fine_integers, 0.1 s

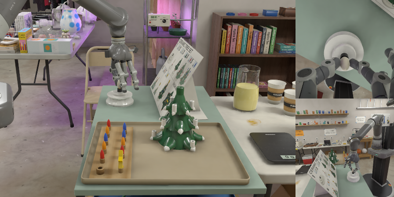R 618 184 97, 1 -4 -100, 20 -98 4, 17, tips 0 -21 176, 30 95 176, 0 19 178, -30 94 177. Base. Camera 193 -1164 555, 36 86 -36, 93 -38 2
61828,18428,9669,30817,3090,122,1683,0,-2101,17567,3034,9503,17599,0,1912,17813,-3034,9443,17667,0,0,0

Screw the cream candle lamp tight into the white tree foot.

61674,18525,9552,30752,-3630,-106,206,0,-1414,17308,3034,9465,17616,0,675,17393,-3034,9432,17675,2,1,6
